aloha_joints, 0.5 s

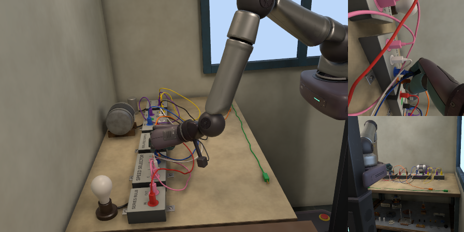R joints -18 63 5 90 60 -53 -79, 667 77 69, 31 -67 -68, 95 23 20, 0, tips 6 35 124, 16 57 127, 7 45 62, -10 43 56, -22 42 51. Torso joints 716. Base. Camera 600 985 580, 0 -92 -40, -100 3 -8
[-0.320, 1.102, 0.089, 1.576, 1.047, -0.920, -1.381, 0.00, 0.006, 0.035, 0.124, 0.016, 0.057, 0.127, 0.007, 0.045, 0.062, -0.010, 0.043, 0.056, -0.022, 0.042, 0.051, 0.716, 0.000, 0.000, 0.000]

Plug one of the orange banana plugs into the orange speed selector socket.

[-0.319, 1.122, 0.086, 1.574, 1.031, -0.921, -1.364, 0.00, 0.016, 0.050, 0.120, 0.019, 0.038, 0.120, 0.006, 0.045, 0.062, -0.010, 0.043, 0.056, -0.021, 0.042, 0.051, 0.715, 0.000, 0.000, 0.000]
